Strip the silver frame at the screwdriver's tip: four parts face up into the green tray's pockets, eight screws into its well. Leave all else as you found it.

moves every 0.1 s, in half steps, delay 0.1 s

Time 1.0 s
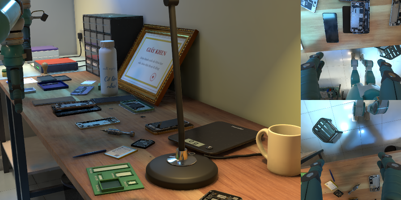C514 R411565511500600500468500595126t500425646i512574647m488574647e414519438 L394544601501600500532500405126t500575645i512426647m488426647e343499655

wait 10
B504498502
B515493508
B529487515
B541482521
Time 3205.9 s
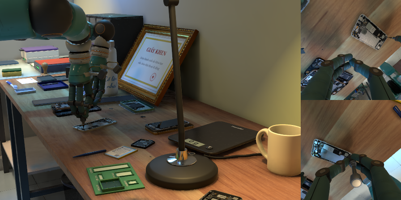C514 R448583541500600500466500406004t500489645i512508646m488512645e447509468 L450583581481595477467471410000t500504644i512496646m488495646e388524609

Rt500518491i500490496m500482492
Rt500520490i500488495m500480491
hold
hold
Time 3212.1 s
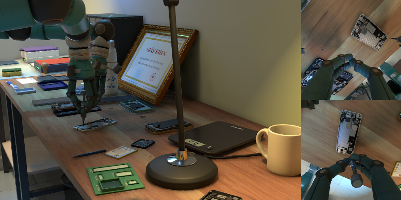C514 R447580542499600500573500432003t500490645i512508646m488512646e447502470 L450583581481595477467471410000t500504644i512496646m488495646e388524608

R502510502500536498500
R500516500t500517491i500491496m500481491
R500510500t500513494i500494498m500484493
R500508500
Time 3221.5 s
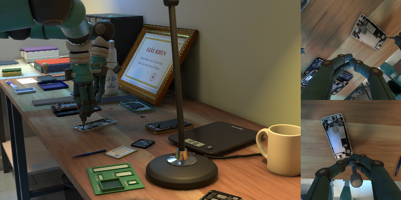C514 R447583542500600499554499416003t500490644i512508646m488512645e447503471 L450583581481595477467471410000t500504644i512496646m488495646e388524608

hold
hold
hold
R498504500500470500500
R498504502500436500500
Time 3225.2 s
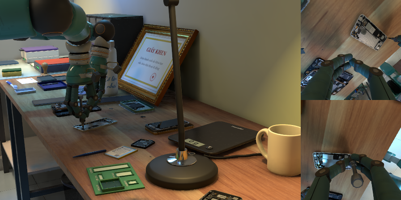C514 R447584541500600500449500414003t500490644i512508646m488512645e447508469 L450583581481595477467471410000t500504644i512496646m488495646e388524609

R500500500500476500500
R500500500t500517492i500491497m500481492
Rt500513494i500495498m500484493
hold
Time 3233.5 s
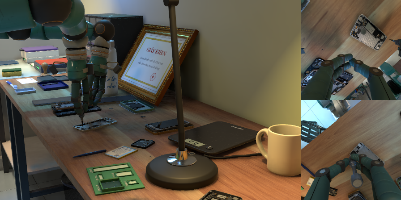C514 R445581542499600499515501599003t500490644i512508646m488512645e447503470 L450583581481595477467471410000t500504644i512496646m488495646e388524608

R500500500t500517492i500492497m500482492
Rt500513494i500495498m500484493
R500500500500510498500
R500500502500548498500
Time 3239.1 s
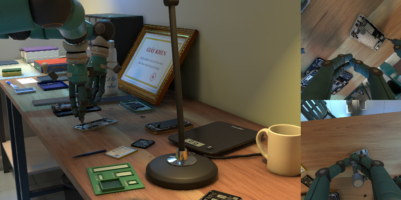C514 R445583542500600500441500581003t500490644i512508646m488512645e447505470 L450583581481595477467471410000t500504644i512496646m488495646e388524608

R502502498500438500500
hold
R500504500500496500500
hold
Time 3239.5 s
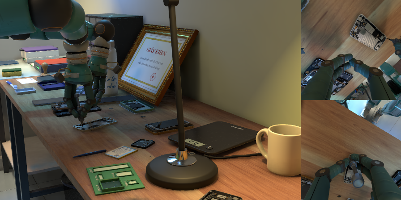C514 R446583542500600500416500554003t500490644i512508646m488512645e447506469 L450583581481595477467471410000t500504644i512496646m488495646e388524608

hold
hold
hold
R500498498
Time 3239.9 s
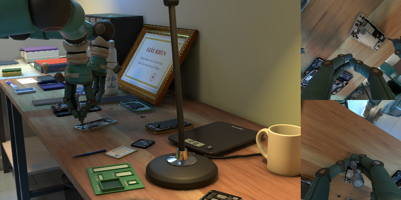C514 R446583542500600500416500554003t500490644i512508646m488512645e447506469 L450583581481595477467471410000t500504644i512496646m488495646e388524608

R500494498
R500494502t500517492i500491496m500481492
Rt500513494i500494497m500484493
R498500502e499490506
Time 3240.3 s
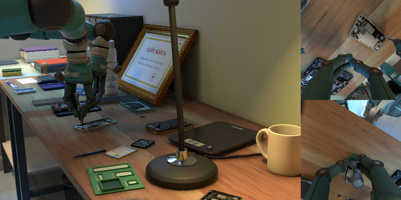C514 R446582542500600500416500554003t500490644i512508646m488512645e447506469 L450583581481595477467471410000t500504644i512496646m488495646e388524608

R500504500m500484493e499492506
R500504500e500500502
R500504500
R500504500
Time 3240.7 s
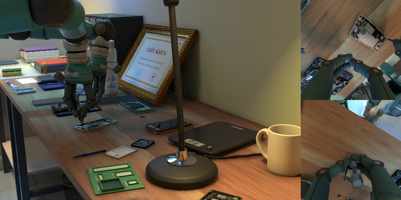C514 R445583542500600500416500554004t500490645i512509646m488512645e447505470 L450583581481595477467471410000t500504644i512496646m488495646e388525609

R500502500
Li500502499
hold
hold
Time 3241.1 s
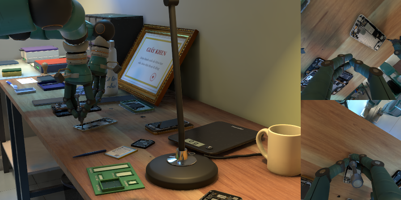C514 R445583542500600500416500554004t500490645i512509646m488512645e447505470 L450583581481595477467471410000t500504644i512496646m488495646e388524609

hold
R500498500t500515493i500492497m500482492
R500494500t500518491i500490496m500481491
R502494500t500516492i500491497m500482492
Rt500513494i500494498m500484493
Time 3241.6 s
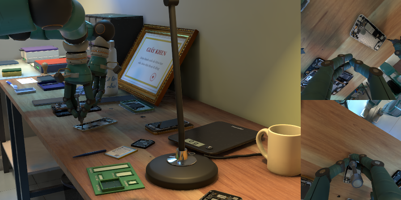C514 R445583542500600500416500554004t500490645i512508646m488512645e447505469 L450583581480595477467471410000t500504644i512496646m488495646e388524609

R500502500
hold
R500504500
R500504500
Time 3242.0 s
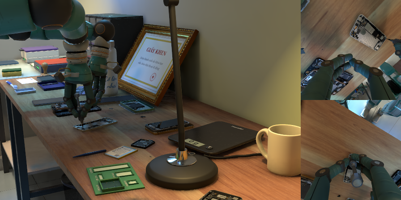C514 R446583542500600500416500554004t500489645i512508646m488512645e447505469 L450583581481595477467471410000t500504644i512496646m488495646e388524609

R500506500
Rt500516492i500492496m500483492
Rt500518491i500490495m500481491
Rt500520490i500489495m500479490
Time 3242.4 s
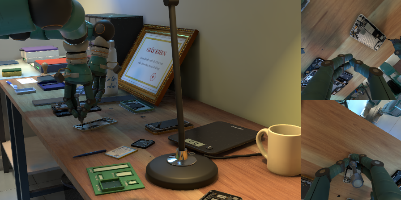C514 R446583542500600500416500554004t500490645i512508646m488512645e447505470 L450583581481595477467471410000t500504644i512496646m488495646e388524609

hold
hold
hold
R502506500498470500500
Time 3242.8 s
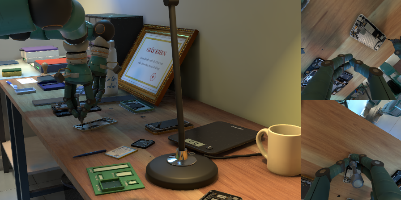C514 R446583542500600500416500554003t500490644i512508646m488512645e447505470 L450583581481595477467471410000t500504644i512496646m488495646e388524609

R502506500498438500500
R502506498500416500500
R504504499500402500500e500502500
R504504499498396500500
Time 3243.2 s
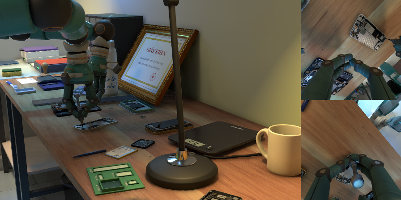C514 R446583542500600500402500520003t500490644i512508646m488512645e447506469 L450583581481595477467471410000t500504644i512496646m488495646e388524609

R502504502498394500500
R504504501500394500500e500502502
R504506501500394502500
R502504502500396500500
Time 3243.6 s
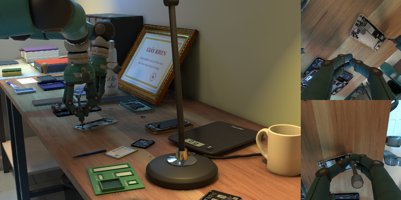C514 R447583542500600500421500438003t500490645i512508646m488512645e447507470 L450583581480595477467471410000t500504644i512496646m488495646e388524608

R503502504500402500500
R500502502500436500500
hold
R500502500
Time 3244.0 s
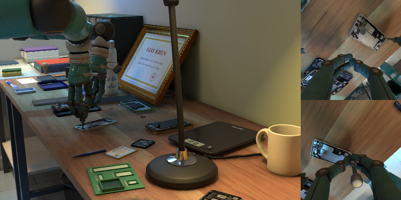C514 R447583542500600500467500406003t500490645i512508646m488512645e447508470 L450583581481595477467471410000t500504644i512496646m488495646e388524609

hold
hold
R500498500
R500494500
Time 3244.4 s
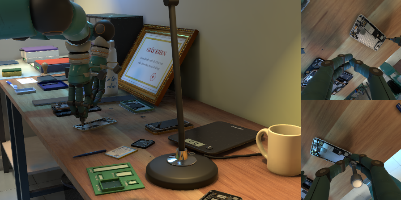C514 R447583542500600500467500406003t500490645i512508646m488512645e447508470 L450583581481595477467471410000t500504644i512496646m488495646e388524609

R500494500t500517491i500491496m500481491
R500496500500500500500t500513494i500495498m500484493
hold
R502500502
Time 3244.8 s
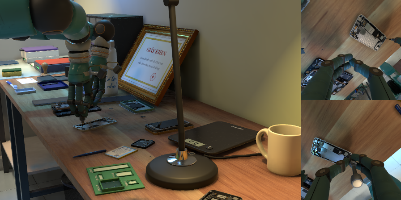C514 R447583542500600500467500406004t500489645i512509646m488512645e447508469 L450583581481595477467471410000t500504644i512496646m488495646e388524609

hold
R500502500
R500504500
R500506500
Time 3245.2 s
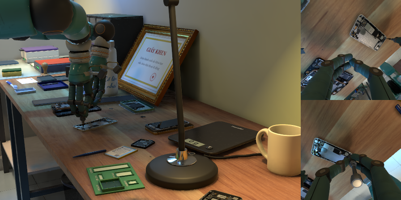C514 R447583542500600500467500406004t500489645i512509646m488512645e447508470 L450583581481595477467471410000t500504644i512496646m488495646e388524609

hold
R500506500t500515493i500493497m500483493
Rt500517492i500491497m500482492
Rt500519490i500490496m500480491
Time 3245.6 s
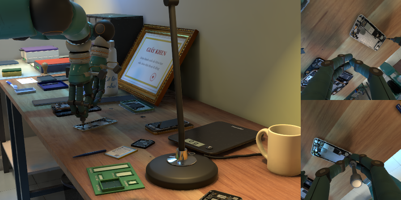C514 R447583543500600500467500406004t500490645i512508646m488512645e447508470 L450583581481595477467471410000t500504644i512496646m488495646e388524609

Rt500520489i500489495m500479490
hold
hold
hold
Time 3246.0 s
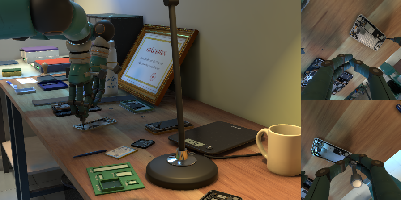C514 R447583543500600500467500406003t500490644i512508646m488512645e447508470 L450583581481595477467471410000t500504644i512496646m488495646e388524609

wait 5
R500504498e500496500
R500502498e499490504
R500500500e500498500
R500498500
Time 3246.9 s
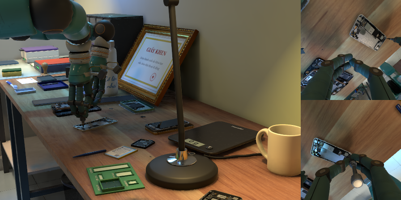C514 R447583542500600500467500406003t500490644i512508646m488512645e447507470 L450582581481595477467471410000t500504644i512496646m488495646e388524608

R500496498t500514493i500494497m500483492
R500492500t500515493i500493497m500482492
R500490500t500513494i500495498m500484493
R500488500500506500500
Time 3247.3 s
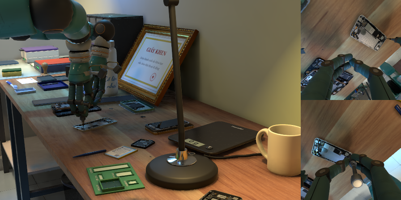C514 R447582542500600500467500406004t500490645i512508646m488512645e447507469 L450583581481595477467471410000t500504644i512496646m488495646e388524609

R500490500500542500500
R500496498500580500500e498488502
R497500496500600500500
R498498498500604500500t500516492i500492497m500482492
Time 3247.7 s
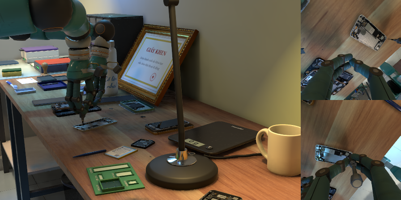C514 R447581542500600500441500419004t500489645i512509646m488512645e447506469 L450583581480595477467471410000t500504644i512496646m488495646e388524609

R495502497500604500500t500518491i500491496m500481491
R496500499500604500500t500520489i500489495m500479490e500496498
R496500499500604500500
R498500500500604500500e499490504
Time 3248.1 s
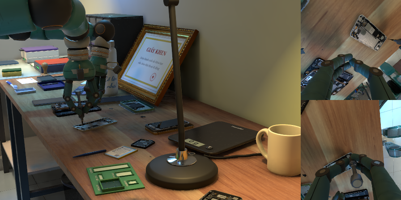C514 R446581542500600500400500492003t500490644i512508646m488512645e447505469 L450583581480595477467471410000t500504644i512496646m488495646e388524609

R496500501500604500500
R496498503502602500500
R496500503500602500500
R498500502500604500500e499492504
